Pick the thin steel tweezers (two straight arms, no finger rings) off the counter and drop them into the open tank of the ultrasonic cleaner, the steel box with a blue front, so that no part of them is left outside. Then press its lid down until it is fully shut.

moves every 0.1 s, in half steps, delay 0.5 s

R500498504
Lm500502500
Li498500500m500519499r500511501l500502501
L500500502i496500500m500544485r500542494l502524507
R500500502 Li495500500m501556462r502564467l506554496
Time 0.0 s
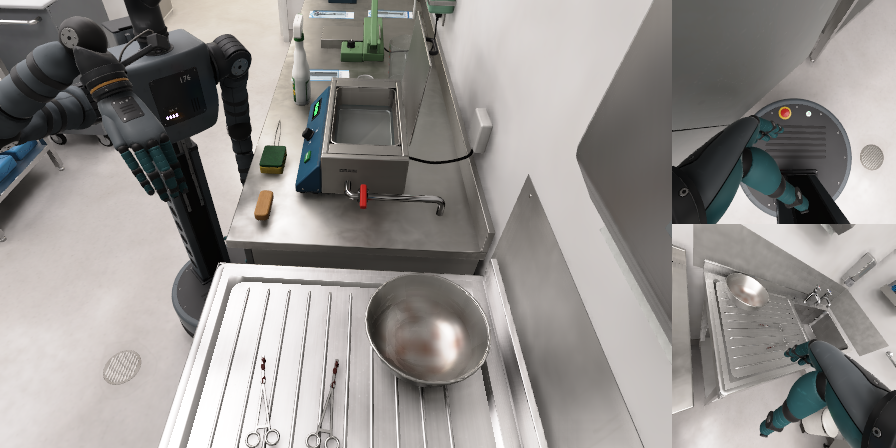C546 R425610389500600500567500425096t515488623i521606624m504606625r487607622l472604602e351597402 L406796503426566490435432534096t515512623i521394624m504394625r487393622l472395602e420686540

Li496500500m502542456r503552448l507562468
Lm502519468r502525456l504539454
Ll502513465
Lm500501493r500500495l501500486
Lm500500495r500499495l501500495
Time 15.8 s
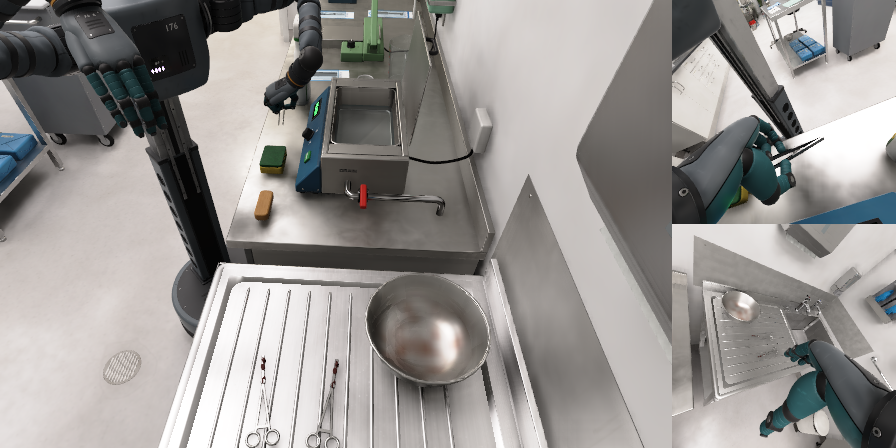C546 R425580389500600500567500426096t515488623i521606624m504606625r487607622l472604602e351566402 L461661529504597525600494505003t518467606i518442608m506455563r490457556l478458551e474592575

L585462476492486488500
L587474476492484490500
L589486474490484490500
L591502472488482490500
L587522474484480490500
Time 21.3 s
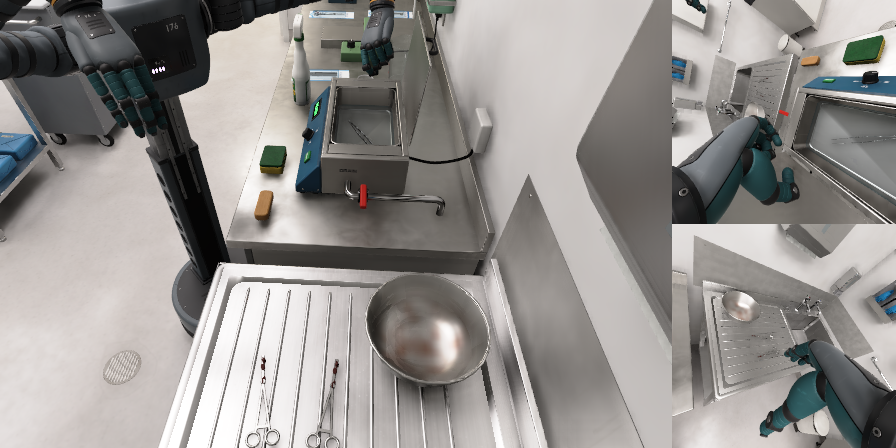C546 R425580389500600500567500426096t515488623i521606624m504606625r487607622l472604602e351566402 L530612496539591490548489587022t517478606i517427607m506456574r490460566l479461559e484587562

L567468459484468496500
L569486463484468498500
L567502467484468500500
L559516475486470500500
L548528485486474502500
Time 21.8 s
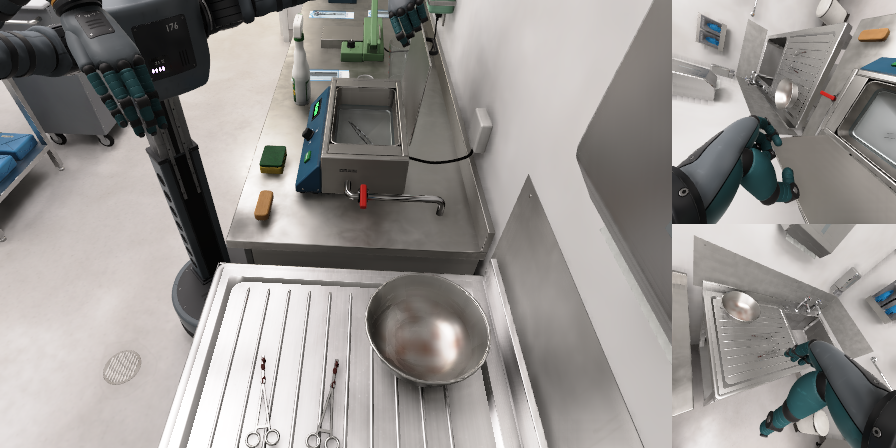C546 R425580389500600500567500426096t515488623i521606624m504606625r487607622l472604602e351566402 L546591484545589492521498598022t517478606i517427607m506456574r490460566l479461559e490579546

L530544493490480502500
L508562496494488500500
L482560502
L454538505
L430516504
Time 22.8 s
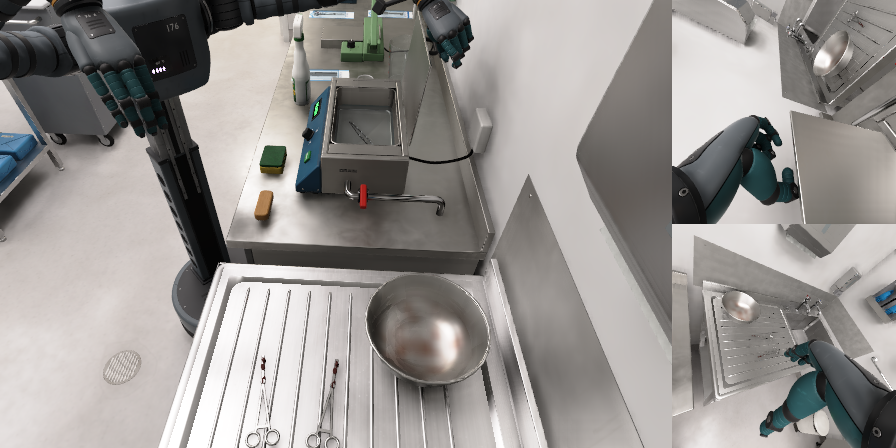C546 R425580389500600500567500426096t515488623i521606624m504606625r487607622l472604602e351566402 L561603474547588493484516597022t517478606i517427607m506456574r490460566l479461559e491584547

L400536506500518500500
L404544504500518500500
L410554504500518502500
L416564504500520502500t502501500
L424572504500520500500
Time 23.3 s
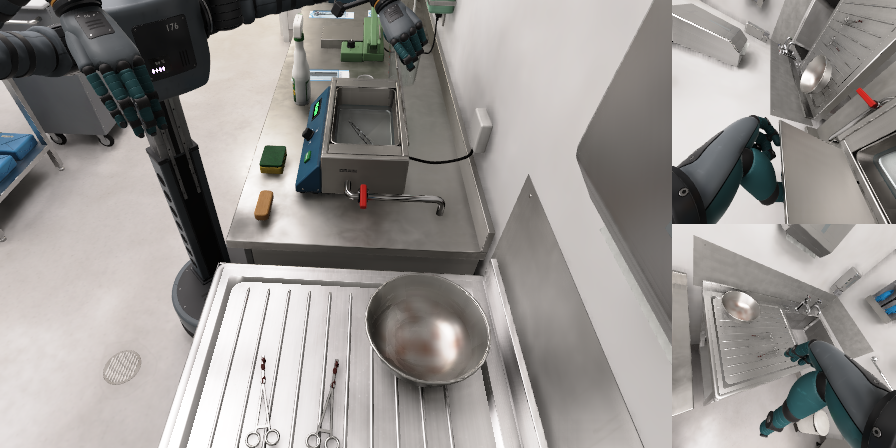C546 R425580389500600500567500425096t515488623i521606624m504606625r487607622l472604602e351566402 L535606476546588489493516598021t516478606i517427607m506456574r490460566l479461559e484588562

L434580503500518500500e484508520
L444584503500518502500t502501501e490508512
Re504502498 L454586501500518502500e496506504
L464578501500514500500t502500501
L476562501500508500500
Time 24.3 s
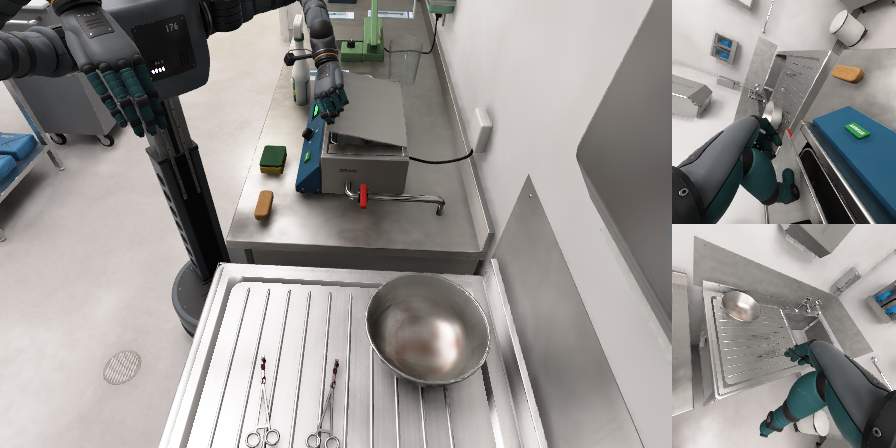C546 R425580389500600500567500426096t515488623i521606624m504606625r487607622l472604602e351566402 L498643477540588475525516595023t517479607i517427607m506456574r490460566l479461559e474591575

L498504500
L498506500
L498506500
L498506502t500500499
hold
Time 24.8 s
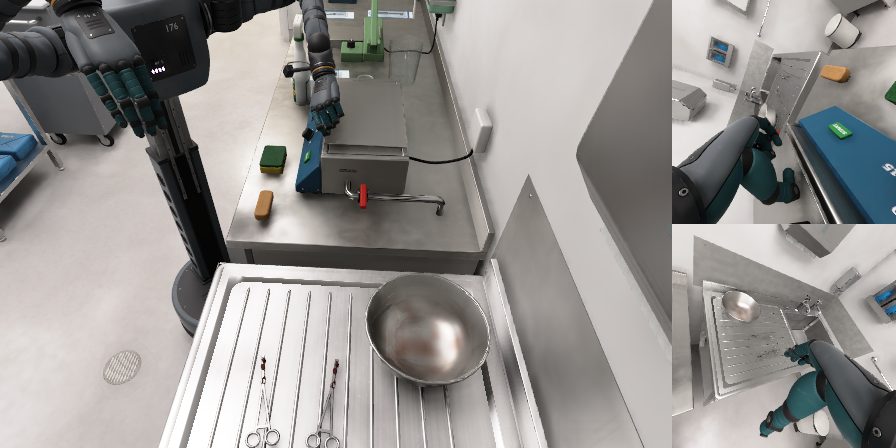C546 R425580389500600500567500426096t515488623i521606624m504606625r487607622l472604602e351566402 L497649477540588474526516595022t518479607i517427607m506456574r490460566l479461559e474591574

Lt500501500
L498502500
Lt501501502
L498490500
L500468500t501501502
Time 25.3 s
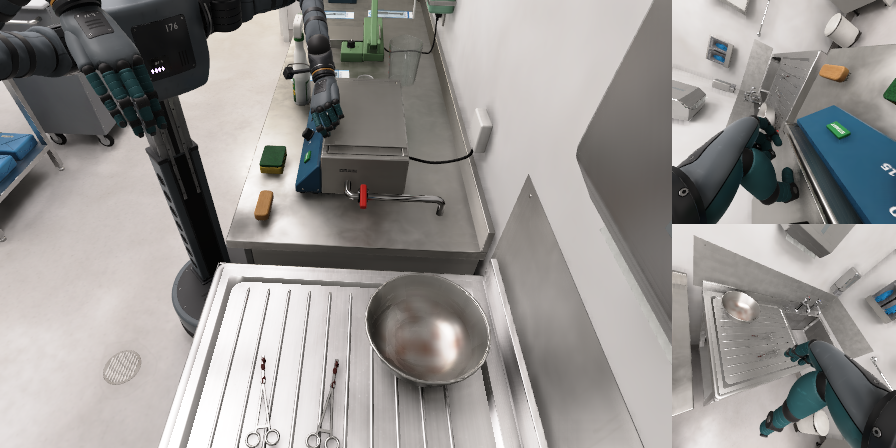C546 R425580389500600500567500425096t515488623i521606624m504606625r487607622l472604602e351566402 L497650477540588474526516595021t516478605i517427607m506456574r490460566l479461559e475591574

L498442498
L496422496
L496414486t500500499
L495418474
L495434468
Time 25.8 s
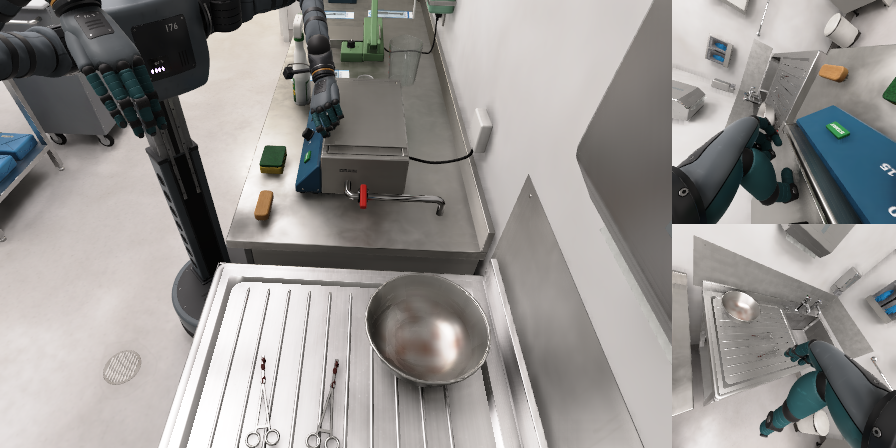C546 R425580389500600500567500425096t515488623i521606624m504606625r487607622l472604602e351566402 L497648477539588475526516595022t517479607i517427607m506456574r490460566l479461559e474591574

L497454472
L498474484
L498488496
hold
hold
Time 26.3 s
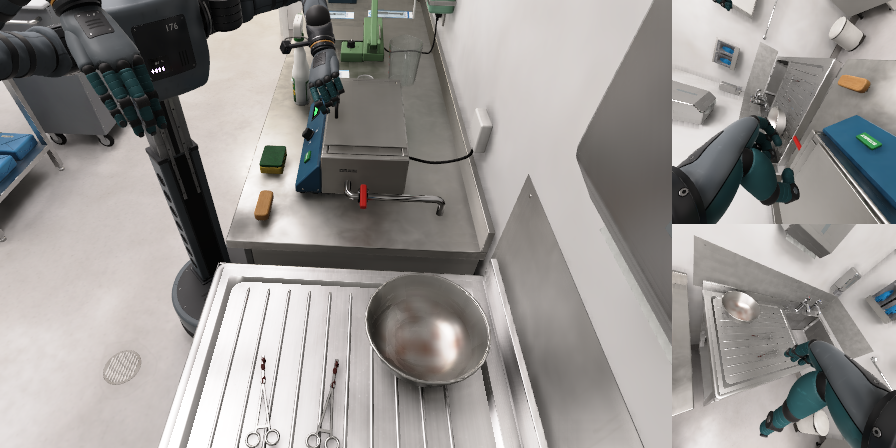C546 R425580389500600500567500425096t515488623i521606624m504606625r487607622l472604602e351566402 L497627472540588474526516595022t517479606i517427607m506456574r490460566l479461559e477590572

hold
hold
hold
L498502500
hold
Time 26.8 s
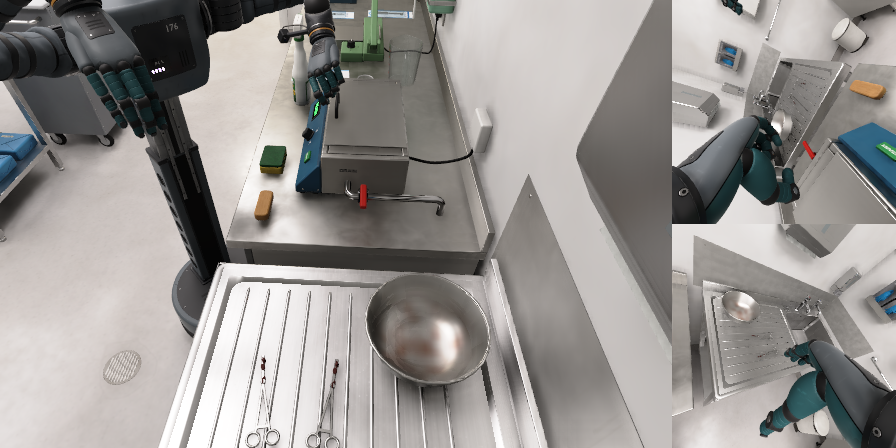C546 R425580389500600500567500426096t515488623i521606624m504606625r487607622l472604602e351566402 L497622469540588474526516595022t517479606i517427607m506456574r490460566l479461559e479590570

L498500502
L498498502
hold
hold
hold
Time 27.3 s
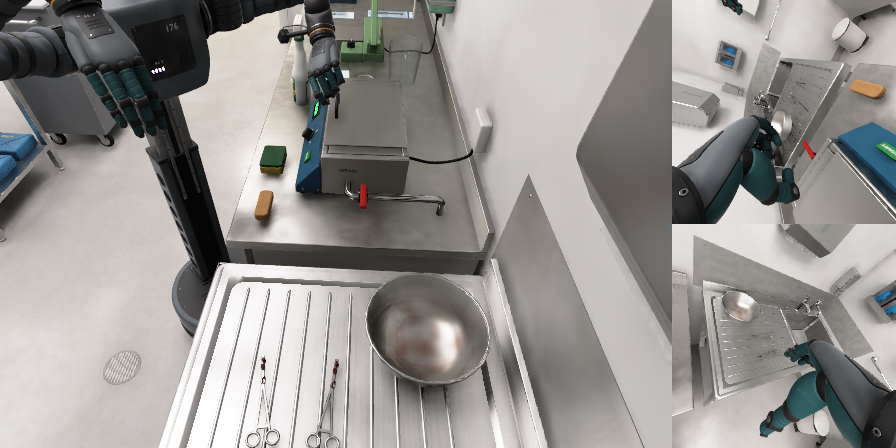C546 R425580389500600500567500425096t515488623i521606624m504606625r487607622l472604602e351566402 L497623469540588474526516595022t517479606i517427607m506456574r490460566l479461559e479590570

hold
hold
hold
hold
hold
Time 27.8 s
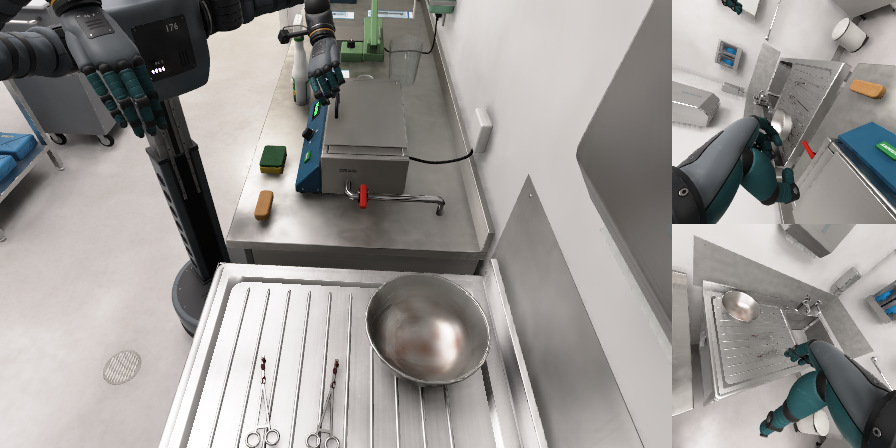C546 R425580389500600500567500426096t515488623i521606624m504606625r487607622l472604602e351566402 L497623469540588474526516595022t517479606i517427607m506456574r490460566l479461559e479590570

hold
hold
hold
hold
hold
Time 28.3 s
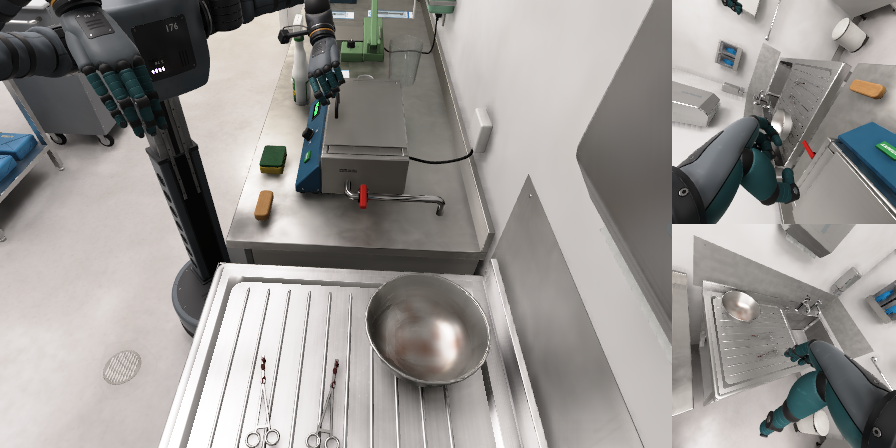C546 R425580389500600500567500426096t515488623i521606624m504606625r487607622l472604602e351566402 L497623469540588474526516595022t517479606i517427607m506456574r490460566l479461559e479590570

hold
hold
hold
hold
hold
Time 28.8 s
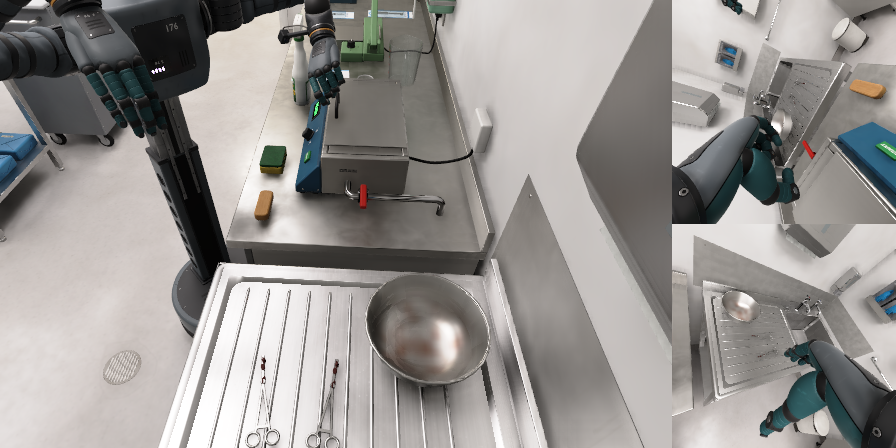C546 R425580389500600500567500425096t515488623i521606624m504606625r487607622l472604602e351566402 L497623469540588474526516595022t517479606i517427607m506456574r490460566l479461559e479590570

done
